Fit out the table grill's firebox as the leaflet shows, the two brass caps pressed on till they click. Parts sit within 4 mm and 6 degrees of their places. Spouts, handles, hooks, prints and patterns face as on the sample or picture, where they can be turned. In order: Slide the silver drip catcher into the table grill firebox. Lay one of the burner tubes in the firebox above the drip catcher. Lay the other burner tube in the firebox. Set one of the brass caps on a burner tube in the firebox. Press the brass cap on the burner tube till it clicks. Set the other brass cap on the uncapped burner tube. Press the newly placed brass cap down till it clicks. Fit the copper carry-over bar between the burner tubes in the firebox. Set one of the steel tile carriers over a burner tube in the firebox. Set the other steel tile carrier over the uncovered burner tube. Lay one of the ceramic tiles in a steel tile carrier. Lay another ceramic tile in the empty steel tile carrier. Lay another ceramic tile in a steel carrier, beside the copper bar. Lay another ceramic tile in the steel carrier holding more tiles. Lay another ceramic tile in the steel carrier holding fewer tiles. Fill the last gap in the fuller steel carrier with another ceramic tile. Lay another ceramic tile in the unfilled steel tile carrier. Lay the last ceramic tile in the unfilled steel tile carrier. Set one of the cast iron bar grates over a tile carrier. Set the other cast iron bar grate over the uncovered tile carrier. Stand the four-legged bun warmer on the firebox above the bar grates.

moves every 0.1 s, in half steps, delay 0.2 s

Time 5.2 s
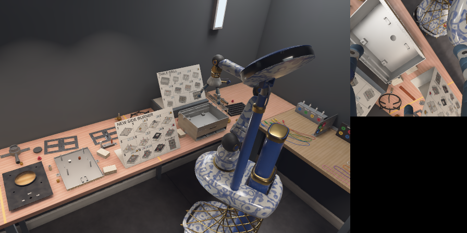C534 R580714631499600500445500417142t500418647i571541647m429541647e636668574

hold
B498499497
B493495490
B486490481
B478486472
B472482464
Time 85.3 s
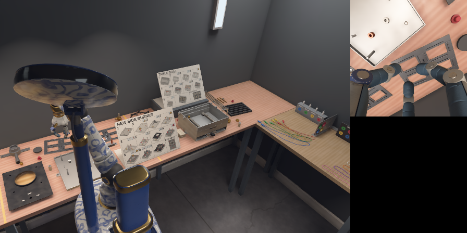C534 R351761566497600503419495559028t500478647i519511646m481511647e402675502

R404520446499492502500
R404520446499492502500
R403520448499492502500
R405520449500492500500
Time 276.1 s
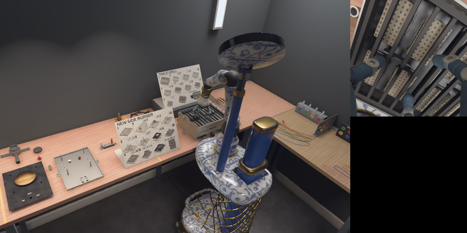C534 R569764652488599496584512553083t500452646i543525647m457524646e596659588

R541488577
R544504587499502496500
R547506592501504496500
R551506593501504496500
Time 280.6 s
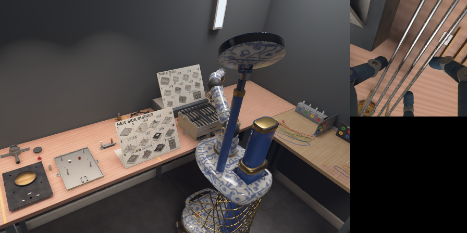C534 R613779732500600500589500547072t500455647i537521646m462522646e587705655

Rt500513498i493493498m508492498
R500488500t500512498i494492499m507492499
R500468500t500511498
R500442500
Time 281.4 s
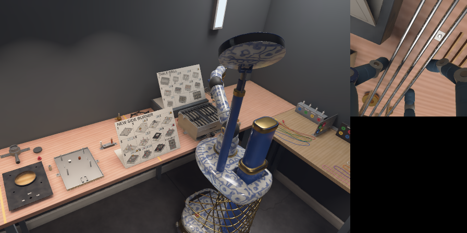C534 R613768732500600500588500547063t500457647i532520646m468521646e589701654

R537404485500480500500i495491498m505491498
R551412475500470500500
R558424465499456502500
R546438452499446502500e510458470
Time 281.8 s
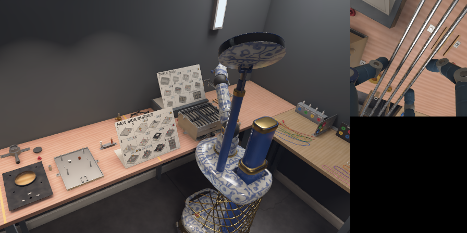C534 R617746730500600500584499555063t500457647i532520646m468520646e596696652

R516454440500438500500e480444453
R479470432498436499500i496491498m504491498
R447486425498436499500
R428500427498440499500
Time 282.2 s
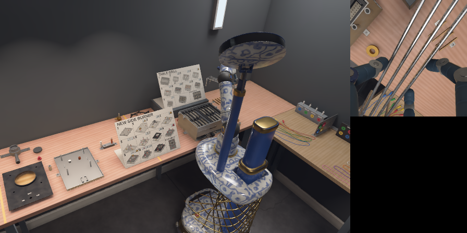C534 R626732720500600501557499582063t500457647i532519646m468520646e598686645

R417510432498446499500
R414516437498452499500
R412520441497456501500
R412520443497458501500
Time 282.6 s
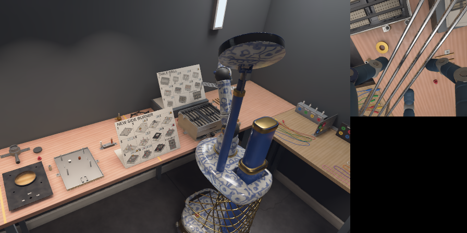C534 R613731705500600501516499599063t500456647i532519646m468519646e590673626

R412520443499458502500
R412518443500458500500m503491498e498480444
R414518443498458499500
R415520446497460501500
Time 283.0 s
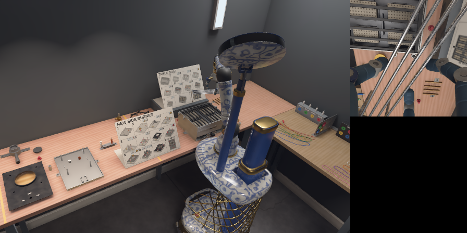C534 R593736693500600501483499598063t500456647i532519646m468519646e589665611

R422522448499462502500
R439522460499470502500
R462526476497482501500
R480522489497492501500
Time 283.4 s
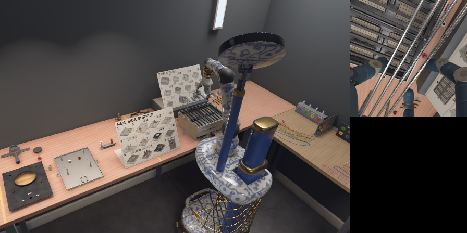C534 R577740682500600500457500590063t500456647i532519646m468519646e590662601

R493510496
R499500497500500500500
hold
hold
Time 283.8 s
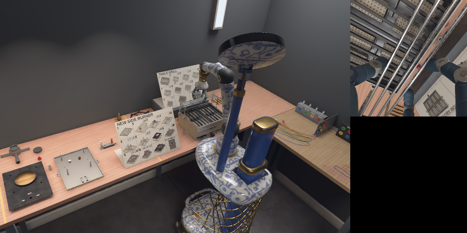C534 R569746677500600500446500584063t500456647i532519646m468519646e589662601

R502500501
R500504500
R500508500
R498510499498500499500
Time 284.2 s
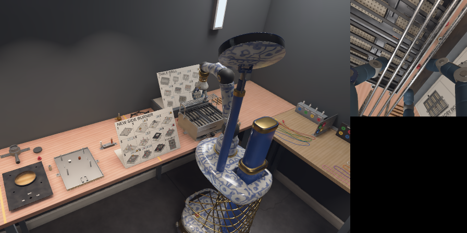C534 R569746677500600500446500584063t500456647i532519646m468519646e589662601

R498510499
R500510500
R501510498
R500510500
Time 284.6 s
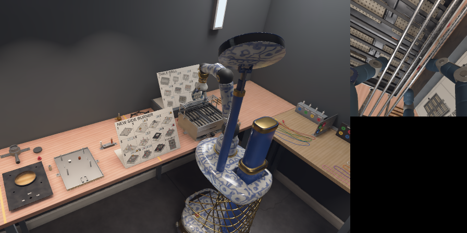C534 R569748677500600499446501584063t500456647i532519646m468519646e588663601

R500510500
R500508500
R500508500
R500510500
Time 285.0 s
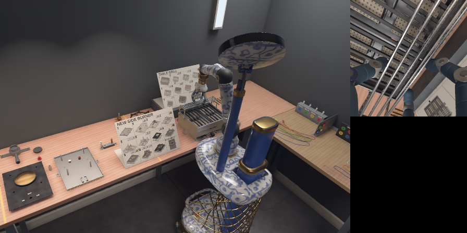C534 R569751677500600499446501584063t500456647i532519646m468519646e587663602

hold
hold
hold
R502500501t500507499i498495499m502495499
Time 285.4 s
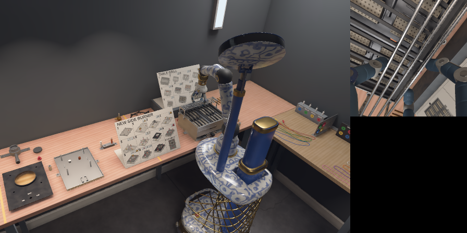C534 R569753677500600499446501584063t500456647i532519646m468519646e587663602

Rt500501500i500499500m500499500
Rt500499500i501500500m499500500
R500498500t500499500i501501500m498501500
Rt500498500i502501500m498501500
Rt500498500i503501500m497501500
Rt500496500i507503500m493503500
Rt500498499i506503500
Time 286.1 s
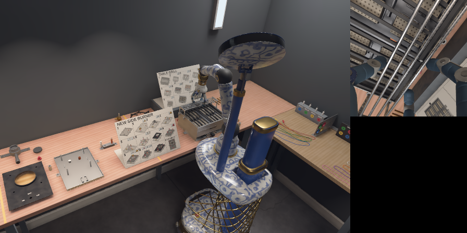C534 R569753677500600499446501584068t500453647i534520646m466520646e587663603

Rt500501499
Rt500502500
R501490498i501501500
R503470499
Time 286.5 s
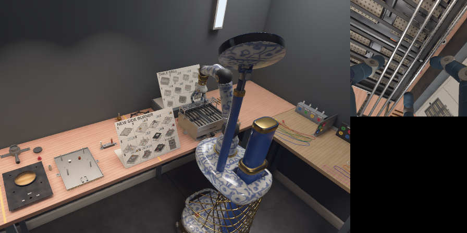C534 R569753677500600499446501584078t500451646i540523646m460523646e587663603

R508448488
R522432467
R536432445
R548442427501500498500
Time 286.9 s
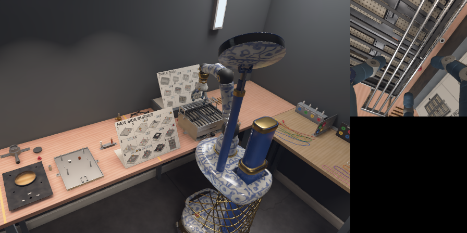C534 R569748677500600499446501584078t500452647i540523646m460523646e590662600

R552450421
R552456421
R546464431
R534472450
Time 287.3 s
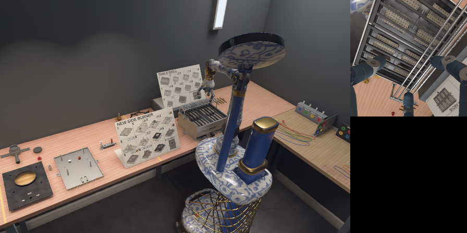C534 R579734662500600500446500584078t500452647i540523646m460523646e611658588

R521482469e542508482
R509494486
hold
hold
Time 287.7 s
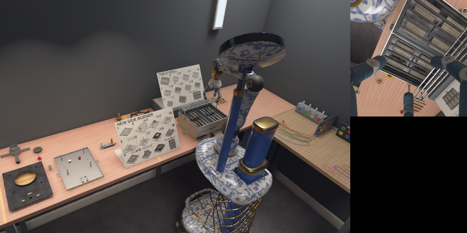C534 R586727650500600500446500584078t500452647i540523646m460523646e627660580

hold
hold
hold
hold
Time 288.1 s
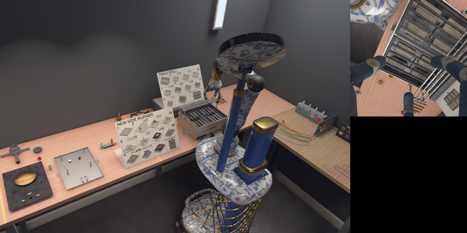C534 R587727650500600499446501584078t500452647i540523646m460523646e627660580

hold
hold
hold
hold
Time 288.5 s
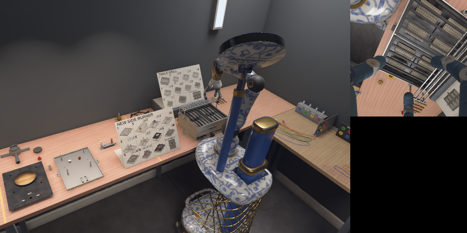C534 R587727650500600499446501584078t500452647i540523646m460523646e627660580

hold
hold
hold
hold
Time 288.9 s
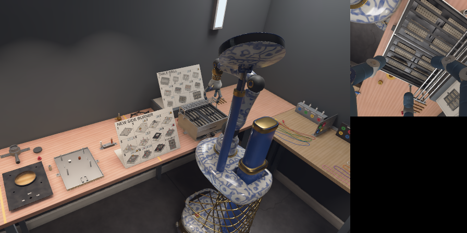C534 R587727650500600499446501584078t500452647i540523646m460523646e627660580

done
